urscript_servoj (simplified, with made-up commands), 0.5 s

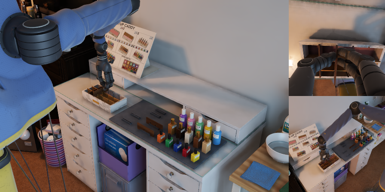R joints 92 -2 -128 75 -56 11 -90, 787 110 88, -2 -5 -100, -17 -98 6, 0, tips 0 -11 176, 15 9 177, -15 9 178. Torso joints 828. Base. Camera -639 -1132 1136, 71 48 -51, 55 -83 -1
servoj([1.5979, -0.0306, -2.2345, 1.3152, -0.9859, 0.1901, -1.5795])
rq_move(255)
set_thumb([0.000, -0.011, 0.176])
set_index([0.015, 0.009, 0.177])
set_middle([-0.015, 0.009, 0.178])
set_torso([0.828])
set_base([0.000, 0.000, 0.0000])

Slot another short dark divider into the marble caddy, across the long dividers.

servoj([1.5865, -0.0602, -2.2550, 1.3013, -1.0003, 0.1552, -1.5612])
set_thumb([0.000, -0.004, 0.173])
set_index([0.015, 0.005, 0.176])
set_middle([-0.015, 0.001, 0.175])
